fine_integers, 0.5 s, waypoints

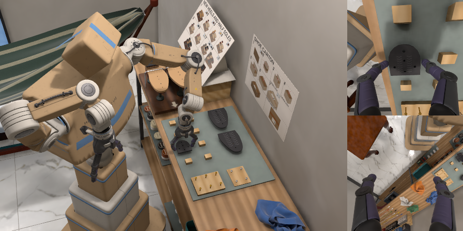R 279 -239 500, 0 0 -100, 0 100 0, 126, tips 0 -74 146, 0 74 147. L 281 304 33, 0 -1 -100, 67 74 -1, 74, tips 0 46 146, 0 -45 146. Base. Camera 897 -883 1619, -35 61 -72, 86 51 1
27918,-23901,50019,1,-31397,29,12610,0,-7443,14610,0,7371,14671,28085,30360,3330,11344,29271,-143,7410,0,4563,14562,0,-4507,14634,0,0,0

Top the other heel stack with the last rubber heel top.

27933,-23910,50015,1,-31407,20,12610,0,-7436,14613,0,7360,14675,28048,30453,4544,11346,29271,-141,5221,0,3832,14568,0,-3594,14638,1,3,1
